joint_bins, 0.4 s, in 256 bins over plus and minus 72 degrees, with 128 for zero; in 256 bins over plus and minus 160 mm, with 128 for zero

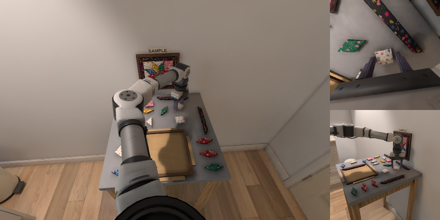R joints -18 88 100 61 87 80 86, 881 -135 23, 1 0 -100, 78 -62 1, 57. Torso joints 661. Base. Head -4 46. Camera 251 -6 634, 70 -5 -72, -8 -100 0

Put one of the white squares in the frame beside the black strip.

128 128 128 128 128 128 128 93 128 128 128 128 128 128
